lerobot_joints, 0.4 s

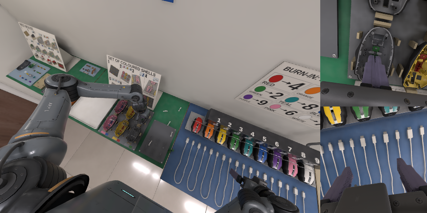R joints -16 -8 28 139 38 -106 -64, 296 -403 147, 34 0 -94, 0 -100 0, 94. L joints 69 48 -100 104 -67 -20 143, 400 246 37, 0 0 -100, 1 100 0, 1. Torso joints 504. Base. Head 25 66. Camera 214 25 794, 37 17 -91, 42 -91 0
{"right_j1.pos": -16.1, "right_j2.pos": -8.1, "right_j3.pos": 27.6, "right_j4.pos": 138.5, "right_j5.pos": 38.4, "right_j6.pos": -106.4, "right_j7.pos": -64.5, "right_grip.pos": 100, "left_j1.pos": 69.0, "left_j2.pos": 47.9, "left_j3.pos": -100.5, "left_j4.pos": 104.1, "left_j5.pos": -67.4, "left_j6.pos": -19.7, "left_j7.pos": 142.9, "left_grip.pos": 1, "t1.pos": 503.7, "forward.pos": 0.0, "left.pos": 0.0, "turn_left.pos": 0.0, "pan.pos": 25.0, "tilt.pos": 65.9}

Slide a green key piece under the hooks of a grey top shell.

{"right_j1.pos": -16.1, "right_j2.pos": -8.1, "right_j3.pos": 27.6, "right_j4.pos": 138.5, "right_j5.pos": 38.4, "right_j6.pos": -106.4, "right_j7.pos": -64.5, "right_grip.pos": 100, "left_j1.pos": 69.0, "left_j2.pos": 47.9, "left_j3.pos": -100.5, "left_j4.pos": 104.2, "left_j5.pos": -67.4, "left_j6.pos": -19.7, "left_j7.pos": 142.9, "left_grip.pos": 7, "t1.pos": 503.7, "forward.pos": 0.0, "left.pos": 0.1, "turn_left.pos": 0.0, "pan.pos": 24.8, "tilt.pos": 65.9}
